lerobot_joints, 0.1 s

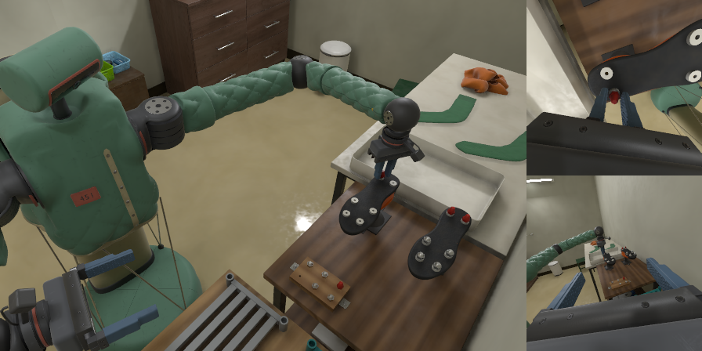R joints 53 35 -17 127 -80 61 -11, 621 -82 406, 17 98 -7, 98 -17 9, 110. L joints 85 87 -71 106 -86 104 -5, 612 659 171, 0 0 -100, -41 -91 0, 24. Torso joints 487. Camera 969 -133 928, -54 48 -70, 66 75 1
{"right_j1.pos": 52.6, "right_j2.pos": 34.6, "right_j3.pos": -16.6, "right_j4.pos": 126.5, "right_j5.pos": -80.4, "right_j6.pos": 60.5, "right_j7.pos": -11.0, "right_grip.pos": 100, "left_j1.pos": 85.4, "left_j2.pos": 86.9, "left_j3.pos": -71.1, "left_j4.pos": 105.7, "left_j5.pos": -86.4, "left_j6.pos": 103.6, "left_j7.pos": -4.8, "left_grip.pos": 22, "t1.pos": 486.9}

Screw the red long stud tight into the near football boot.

{"right_j1.pos": 52.6, "right_j2.pos": 34.6, "right_j3.pos": -16.6, "right_j4.pos": 126.6, "right_j5.pos": -80.4, "right_j6.pos": 60.5, "right_j7.pos": -11.0, "right_grip.pos": 100, "left_j1.pos": 84.4, "left_j2.pos": 87.0, "left_j3.pos": -70.0, "left_j4.pos": 106.0, "left_j5.pos": -86.8, "left_j6.pos": 103.6, "left_j7.pos": 23.4, "left_grip.pos": 22, "t1.pos": 486.9}
